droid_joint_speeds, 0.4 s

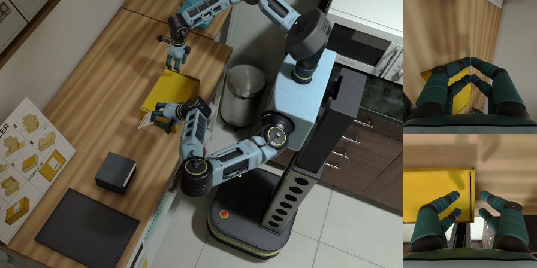R joints 112 20 -127 80 -62 68 -41, 538 -115 136, 0 0 -100, -3 -100 0, 34, tips 18 -25 131, 19 25 131, -19 25 131, -19 -25 131. L joints 105 59 -118 136 -143 69 91, 492 180 170, 72 -1 -69, 69 -1 72, 0, tips 18 6 130, 19 -4 130, -19 -3 130, -19 7 130. Torso joints 738. Base. Camera 103 979 1520, 13 -51 -85, -92 -38 8

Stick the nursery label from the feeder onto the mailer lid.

[0.00, 0.00, 0.00, 0.00, 0.00, 0.00, 0.00, 0.70, 0.000, 0.000, 0.000, 0.000, 0.000, 0.000, 0.000, 0.000, 0.000, 0.000, 0.000, 0.000, -0.19, -1.04, 0.11, -0.28, -0.08, 0.51, 0.65, 1.00, 0.000, 0.000, 0.000, 0.000, 0.000, 0.000, 0.000, 0.000, 0.000, 0.000, -0.003, -0.002, -0.001, 0.000, 0.000, 0.000]
